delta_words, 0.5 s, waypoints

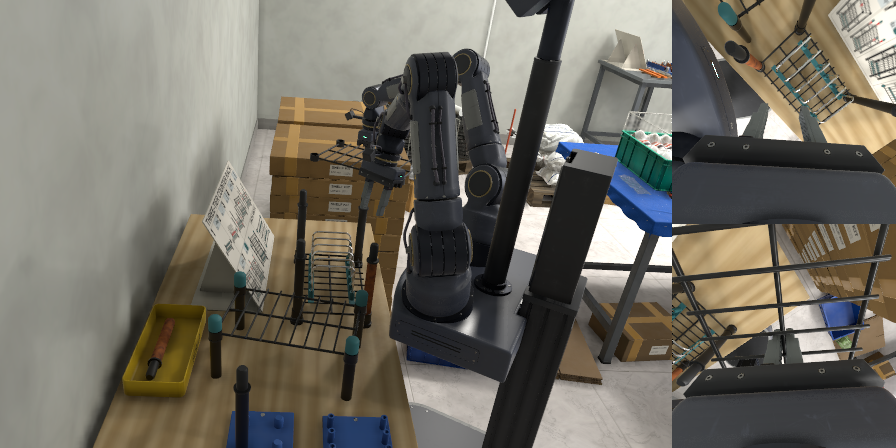R 158 655 1729, 0 100 0, 47 0 88, 6. L 145 624 1329, -16 97 -17, -72 0 69, 44. Base. Camera 910, 4 45 89, 100 -8 0

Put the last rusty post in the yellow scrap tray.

R up 2 tipaway 0 close 6 L right 3 down 19 near 120 tipnear 7 tipleft 7 B500500500
